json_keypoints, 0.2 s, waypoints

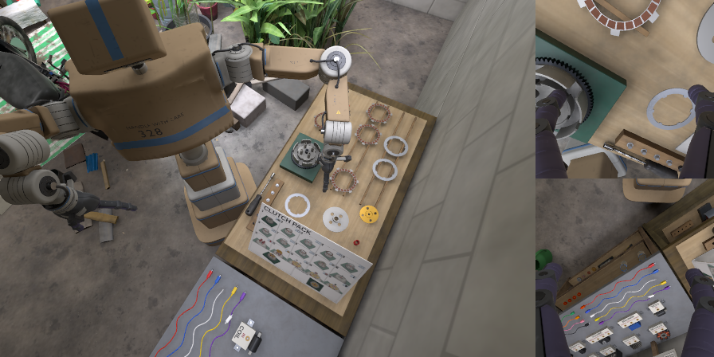R 340 -227 1274, 0 0 -100, 0 100 0, 126, tips 0 -74 146, 0 74 147. L 336 480 965, -1 -1 -100, 95 -31 -1, 126, tips 0 75 145, 0 -71 147. Base. Camera 678 147 1961, -37 11 -92, 36 93 -4
{"right": {"points": [339.7, -227.3, 1394.4, 339.5, -300.3, 1274.3, 339.7, -154.2, 1274.4], "thumb": [0.0, -74.4, 146.1], "index": [0.0, 73.6, 146.7]}, "left": {"points": [336.9, 480.9, 1085.3, 405.5, 457.9, 964.9, 266.4, 502.5, 965.7], "thumb": [0.0, 74.9, 145.0], "index": [0.0, -70.7, 146.9]}, "base": [0.0, 0.0, 0.000]}

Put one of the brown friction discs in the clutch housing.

{"right": {"points": [339.6, -227.2, 1394.3, 339.5, -300.2, 1274.3, 339.6, -154.1, 1274.3]}, "left": {"points": [352.4, 529.4, 1059.6, 424.5, 517.6, 939.6, 280.3, 540.9, 939.6], "thumb": [0.0, 77.9, 144.6], "index": [0.0, -77.0, 145.1]}, "base": [0.2, -0.1, 0.000]}
